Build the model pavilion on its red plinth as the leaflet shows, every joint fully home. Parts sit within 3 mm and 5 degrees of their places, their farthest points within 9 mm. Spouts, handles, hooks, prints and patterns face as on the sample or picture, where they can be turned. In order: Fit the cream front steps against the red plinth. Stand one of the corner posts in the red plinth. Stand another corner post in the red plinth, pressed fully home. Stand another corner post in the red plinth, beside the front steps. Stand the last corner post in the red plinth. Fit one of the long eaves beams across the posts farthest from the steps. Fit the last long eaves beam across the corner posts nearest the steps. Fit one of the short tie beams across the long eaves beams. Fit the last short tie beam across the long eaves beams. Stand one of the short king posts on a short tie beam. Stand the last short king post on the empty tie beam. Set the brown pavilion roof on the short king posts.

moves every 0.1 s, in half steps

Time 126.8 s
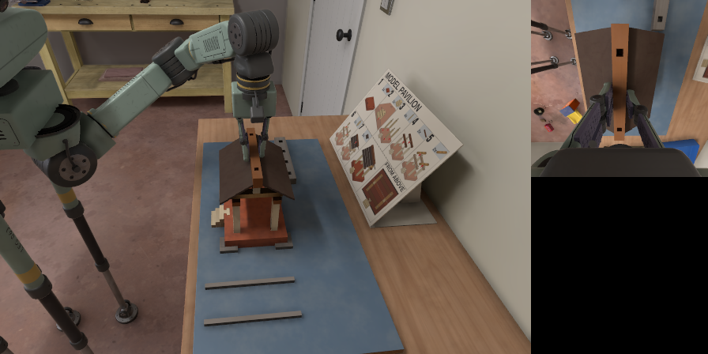C540 R497607402501600500599499511023e445585466

hold
hold
hold
R500486500
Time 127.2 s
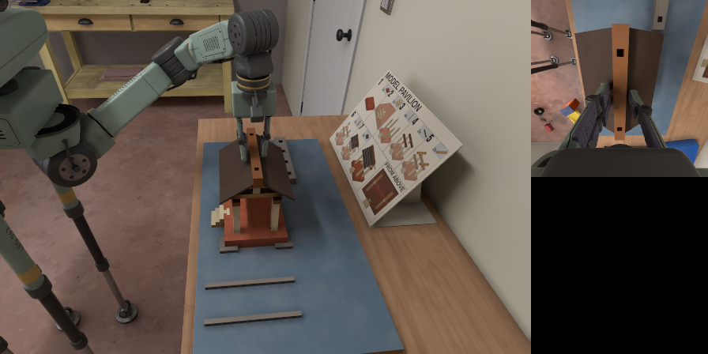C540 R496607402501600500599499511031e445584466

R498472499501500498540
R496456499501500493540
R493446499499500486540
R477446502498500475540
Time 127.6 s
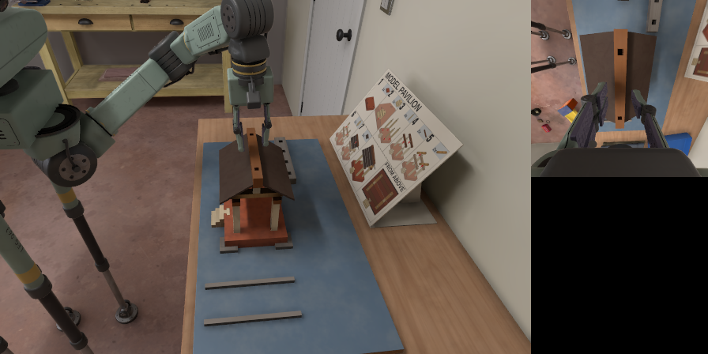C540 R496598402507600499599494511043e443580465

R461452504497500466537
R455464504497500463500
R458476504498500465500
R467488502499500473500
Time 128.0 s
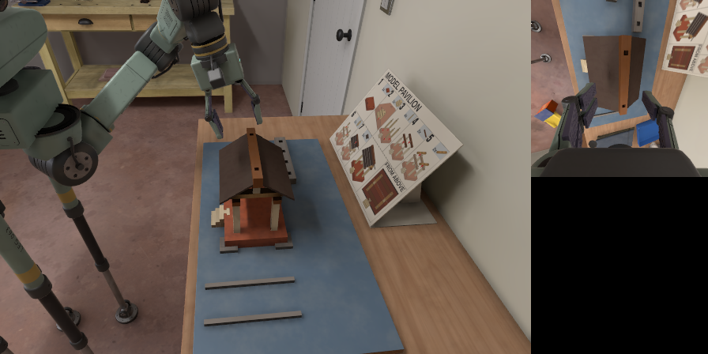C540 R487590403532595497594468511078e432578474

R480494502500500482500
R492498501499500492500
R499500502500500497500
R500500500
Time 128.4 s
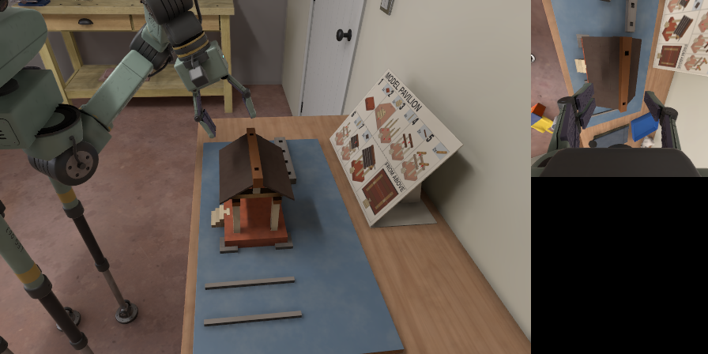C540 R484589403541591497591460511080e428579476

hold
hold
hold
hold
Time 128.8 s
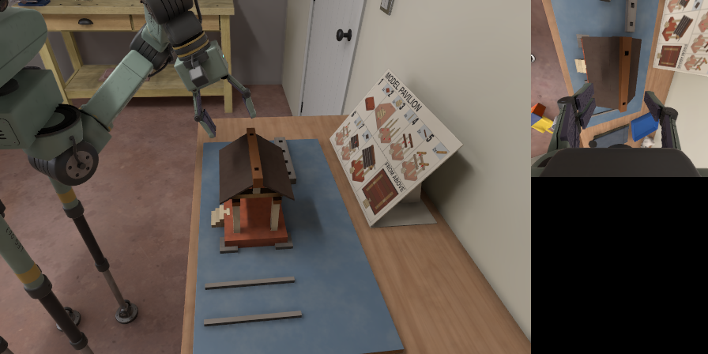C540 R484589403541591497591460511080e428579476

hold
hold
hold
hold
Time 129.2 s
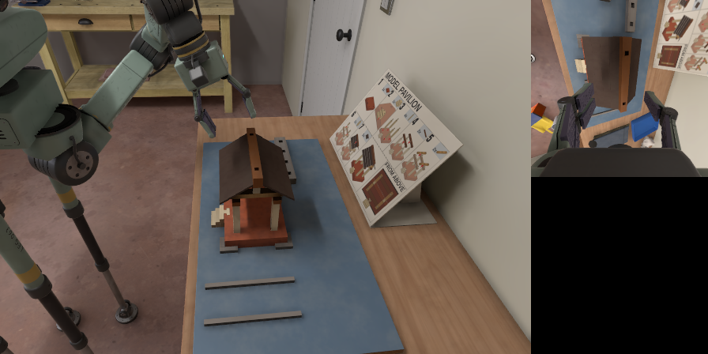C540 R484589403541591497591460511080e428579476

done
